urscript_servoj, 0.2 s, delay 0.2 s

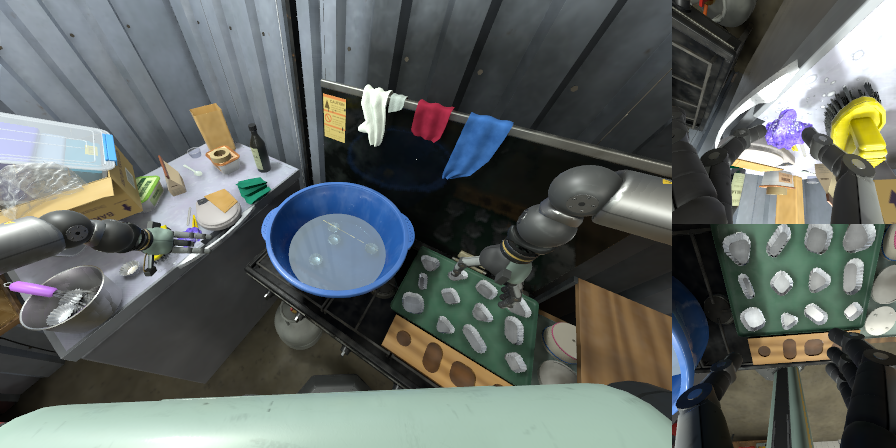R joints 116 78 -123 130 -81 -1 -94, 367 -378 982, 0 -1 -100, -59 -81 1, 99, tips 0 -59 145, 23 58 147, 0 58 147, -23 58 147. L joints 98 78 -125 98 -34 -11 14, 569 498 906, 50 -1 -87, 2 100 1, 40, tips 0 30 145, 23 -103 129, 0 -28 147, -23 -103 129. Torso joints 796. Base. Head -2 50. Camera 131 -2 1518, 64 -2 -77, -3 -100 0
servoj([2.0199, 1.3660, -2.1399, 2.2689, -1.4201, -0.0191, -1.6391]) # right
rq_move(55) # right
set_thumb([0.000, -0.059, 0.145]) # right
set_index([0.023, 0.058, 0.147]) # right
set_middle([0.000, 0.058, 0.147]) # right
set_ring([-0.023, 0.058, 0.147]) # right
servoj([1.7088, 1.3569, -2.1796, 1.7074, -0.5936, -0.1886, 0.2512]) # left
rq_move(174) # left
set_thumb([0.000, 0.030, 0.145]) # left
set_index([0.023, -0.103, 0.129]) # left
set_middle([0.000, -0.028, 0.147]) # left
set_ring([-0.023, -0.103, 0.129]) # left
set_torso([0.796])
set_base([0.000, 0.000, 0.0000])
set_head([-0.0334, 0.8742])

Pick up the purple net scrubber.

servoj([2.0229, 1.3673, -2.1381, 2.2709, -1.4236, -0.0163, -1.6379]) # right
rq_move(54) # right
servoj([1.6243, 1.3075, -2.1567, 1.6424, -0.5246, -0.1730, 0.2429]) # left
set_middle([0.000, -0.028, 0.146]) # left
set_torso([0.795])
